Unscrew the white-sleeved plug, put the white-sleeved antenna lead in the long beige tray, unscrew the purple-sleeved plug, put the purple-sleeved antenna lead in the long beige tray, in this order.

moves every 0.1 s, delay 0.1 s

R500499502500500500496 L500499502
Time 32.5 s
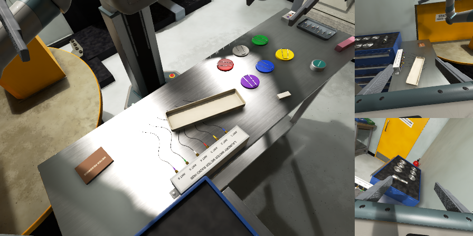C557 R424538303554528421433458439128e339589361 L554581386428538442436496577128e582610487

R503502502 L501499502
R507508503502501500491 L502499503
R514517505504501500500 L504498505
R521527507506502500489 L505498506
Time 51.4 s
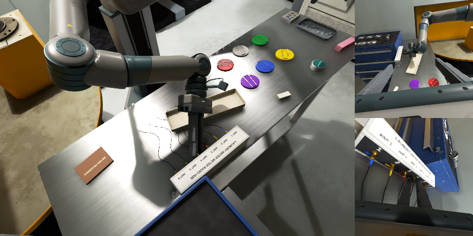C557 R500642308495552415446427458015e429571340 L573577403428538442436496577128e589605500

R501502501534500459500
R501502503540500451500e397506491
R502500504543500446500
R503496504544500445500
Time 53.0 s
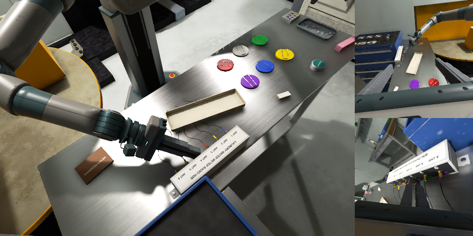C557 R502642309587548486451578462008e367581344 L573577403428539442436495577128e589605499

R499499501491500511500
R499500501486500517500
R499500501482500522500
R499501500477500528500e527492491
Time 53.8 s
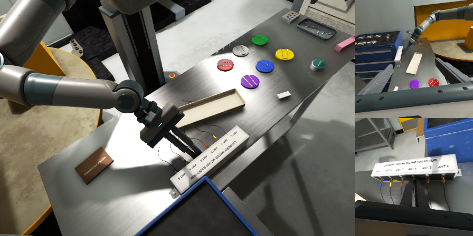C557 R501643309558573464424532443008e379575340 L573577403428539442436495577128e589605499

R496499498457499554500e612482496
R496498498457499554500e617488506
R496497499462499548500
R496496500469499541500
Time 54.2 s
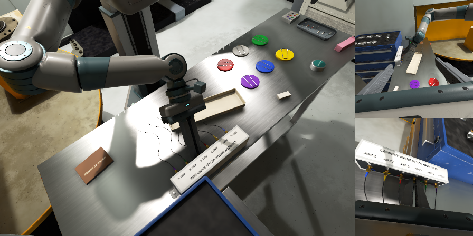C557 R500643308510567427429453447007e419569338 L573577403428538442436495577128e589605499

R497497501480499528500
R497497501489499516500
hold
hold
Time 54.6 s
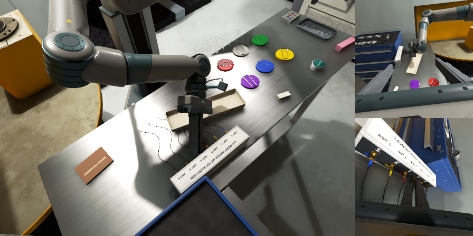C557 R500643308493550414448425460007e433570341 L573577403428538442436495577128e589605499

hold
hold
R499498501501500498510
R500498501504500494508
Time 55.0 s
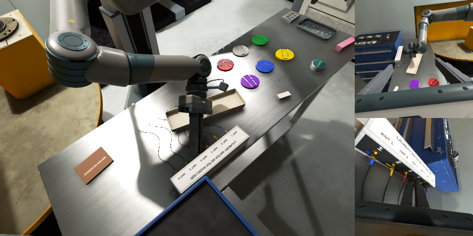C557 R500642308493550413449424460007e433570341 L573577403428538442436495577128e589605499

R500500501513500485500
R501502501522500474500
R501503500532500462500e419501486
R501502502539500452500
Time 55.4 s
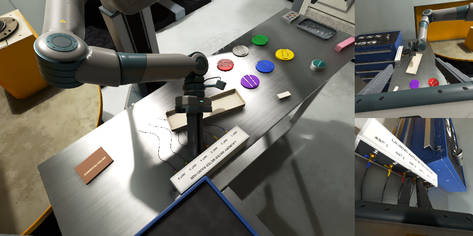C557 R500643308502561421437439451015e420569338 L573577403428538442436495577128e589605499

R502500503543500446500e388512497
R502497504544500444500 Le498501496
R503495504543500445500e400519512
R502494504541499447500e416520516
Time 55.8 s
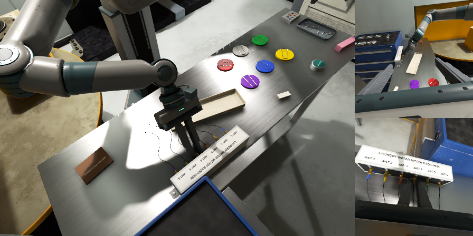C557 R501644309541578452421504439015e387573338 L573577403428538442436496577128e588605499

R502492502536500453500e437521516
R501491500528500462500e458518513
R500492500521501471500
R500494500516500477500
